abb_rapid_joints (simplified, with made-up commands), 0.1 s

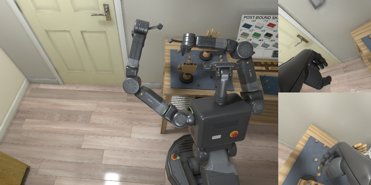R joints 154 -4 -92 71 -87 103 -88, 545 86 984, -1 -1 -100, 93 -36 0, 8, tips 14 35 125, 20 58 127, 4 57 127, -13 70 122, -28 72 109. L joints 150 48 -70 70 83 -109 21, 567 354 1101, 0 0 -100, -100 0 0, 29, tips 15 -25 124, 21 -69 125, 4 -69 125, -12 -70 122, -28 -72 109. Torso joints 64. Base. Camera -347 490 1917, 56 -6 -83, -16 -99 -4
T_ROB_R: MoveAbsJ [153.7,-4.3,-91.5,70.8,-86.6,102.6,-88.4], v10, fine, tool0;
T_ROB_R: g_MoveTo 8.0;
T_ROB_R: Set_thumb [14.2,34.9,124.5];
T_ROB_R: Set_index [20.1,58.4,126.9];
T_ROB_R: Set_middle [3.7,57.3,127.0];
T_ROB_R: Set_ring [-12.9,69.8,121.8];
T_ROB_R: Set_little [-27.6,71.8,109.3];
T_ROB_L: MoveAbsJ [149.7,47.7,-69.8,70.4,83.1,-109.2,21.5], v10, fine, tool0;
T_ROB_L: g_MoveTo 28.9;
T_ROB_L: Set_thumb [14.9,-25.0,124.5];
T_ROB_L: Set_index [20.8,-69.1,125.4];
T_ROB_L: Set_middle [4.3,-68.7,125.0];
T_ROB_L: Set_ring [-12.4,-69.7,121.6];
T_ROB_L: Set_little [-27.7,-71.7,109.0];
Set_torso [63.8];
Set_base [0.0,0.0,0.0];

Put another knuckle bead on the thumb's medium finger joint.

T_ROB_R: MoveAbsJ [154.3,-4.1,-88.4,72.8,-86.8,99.4,-93.5], v200, fine, tool0;
T_ROB_R: g_MoveTo 0.0;
T_ROB_R: Set_thumb [14.0,43.0,122.3];
T_ROB_R: Set_index [19.7,53.8,125.6];
T_ROB_R: Set_middle [4.1,53.1,125.4];
T_ROB_R: Set_ring [-12.9,69.7,121.9];
T_ROB_R: Set_little [-27.5,72.3,109.3];
T_ROB_L: Set_thumb [15.0,-25.0,124.5];
T_ROB_L: Set_ring [-12.4,-69.7,121.7];
T_ROB_L: Set_little [-27.6,-71.5,109.0];
Set_base [0.1,0.2,0.0];
